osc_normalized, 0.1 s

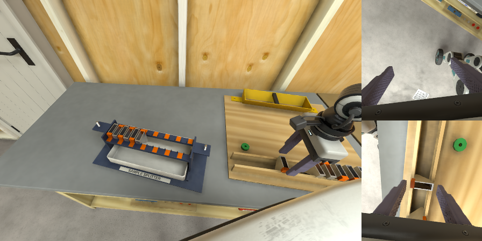R 249 -429 88, 0 0 -100, 90 -44 0, 68. L 180 449 236, 0 0 -100, 29 -96 0, 128. Base. Head -17 48. Camera 144 -23 540, 63 -20 -75, -30 -96 0

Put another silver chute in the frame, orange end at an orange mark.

[0.000, -0.002, -0.010, 0.000, 0.000, 0.000, -0.06, 0.000, 0.000, 0.000, 0.000, 0.000, 0.000, -1.00, 0.000, 0.000, 0.000, 0.000, 0.000]
